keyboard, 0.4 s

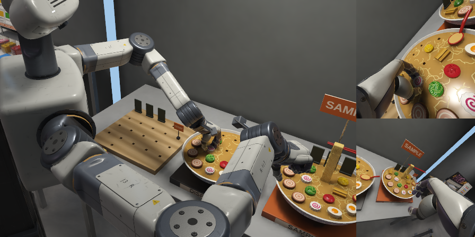R 308 577 614, 18 98 11, 85 -21 49, 35, tips 15 22 125, 24 71 125, 7 71 125, -10 40 66, -22 39 60. L 151 785 964, 1 100 2, -76 2 -65, 26, tips 15 -28 124, 24 -69 125, 6 -67 125, -10 -43 56, -22 -41 51. Base. Camera 888, 2 56 83, 100 -3 0

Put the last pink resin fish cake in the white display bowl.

L> z5 thumb -1 25 7 index 2 -16 3 middle 0 -14 4
